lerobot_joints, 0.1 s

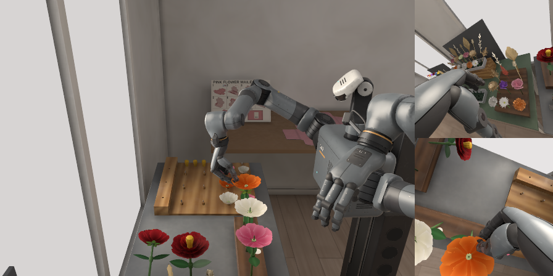R joints 106 56 -82 104 125 -85 91, 465 -1 246, -68 32 -66, 62 -23 -75, 0, tips 17 39 124, 24 53 125, 6 53 125, -13 41 60. L joints 106 136 -58 103 -84 107 -155, 300 478 472, 0 0 -100, -82 -58 -1, 96, tips 17 13 122, 29 -106 123, 6 -107 125, -18 -107 121. Torso joints 584. Base. Camera 594 1067 910, -3 -91 -42, -100 4 -1
{"right_j1.pos": 106.2, "right_j2.pos": 55.6, "right_j3.pos": -82.3, "right_j4.pos": 104.4, "right_j5.pos": 124.9, "right_j6.pos": -84.6, "right_j7.pos": 91.4, "right_grip.pos": 0, "right_thumb_x.pos": 16.7, "right_thumb_y.pos": 38.6, "right_thumb_z.pos": 124.1, "right_index_x.pos": 24.0, "right_index_y.pos": 53.0, "right_index_z.pos": 125.3, "right_middle_x.pos": 5.6, "right_middle_y.pos": 52.7, "right_middle_z.pos": 125.0, "right_ring_x.pos": -13.3, "right_ring_y.pos": 41.2, "right_ring_z.pos": 59.7, "left_j1.pos": 106.4, "left_j2.pos": 135.5, "left_j3.pos": -57.7, "left_j4.pos": 103.4, "left_j5.pos": -84.4, "left_j6.pos": 106.9, "left_j7.pos": -154.8, "left_grip.pos": 100, "left_thumb_x.pos": 16.9, "left_thumb_y.pos": 12.6, "left_thumb_z.pos": 122.0, "left_index_x.pos": 29.1, "left_index_y.pos": -106.0, "left_index_z.pos": 123.5, "left_middle_x.pos": 5.6, "left_middle_y.pos": -106.9, "left_middle_z.pos": 124.6, "left_ring_x.pos": -18.0, "left_ring_y.pos": -107.0, "left_ring_z.pos": 121.0, "t1.pos": 583.5, "forward.pos": 0.0, "left.pos": 0.0, "turn_left.pos": 0.0}

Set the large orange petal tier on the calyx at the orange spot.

{"right_j1.pos": 105.9, "right_j2.pos": 55.5, "right_j3.pos": -82.5, "right_j4.pos": 104.5, "right_j5.pos": 124.6, "right_j6.pos": -84.3, "right_j7.pos": 91.4, "right_grip.pos": 0, "right_thumb_x.pos": 17.6, "right_thumb_y.pos": 44.7, "right_thumb_z.pos": 121.8, "right_index_x.pos": 24.0, "right_index_y.pos": 49.0, "right_index_z.pos": 123.9, "right_middle_x.pos": 5.6, "right_middle_y.pos": 49.8, "right_middle_z.pos": 123.7, "right_ring_x.pos": -13.2, "right_ring_y.pos": 40.7, "right_ring_z.pos": 60.3, "left_j1.pos": 106.4, "left_j2.pos": 135.5, "left_j3.pos": -57.7, "left_j4.pos": 103.4, "left_j5.pos": -84.4, "left_j6.pos": 106.9, "left_j7.pos": -154.8, "left_grip.pos": 100, "left_thumb_x.pos": 16.8, "left_thumb_y.pos": 12.6, "left_thumb_z.pos": 122.0, "left_index_x.pos": 29.1, "left_index_y.pos": -106.0, "left_index_z.pos": 123.5, "left_middle_x.pos": 5.6, "left_middle_y.pos": -106.9, "left_middle_z.pos": 124.6, "left_ring_x.pos": -18.0, "left_ring_y.pos": -107.0, "left_ring_z.pos": 121.0, "t1.pos": 583.5, "forward.pos": 0.0, "left.pos": 0.0, "turn_left.pos": 0.0}
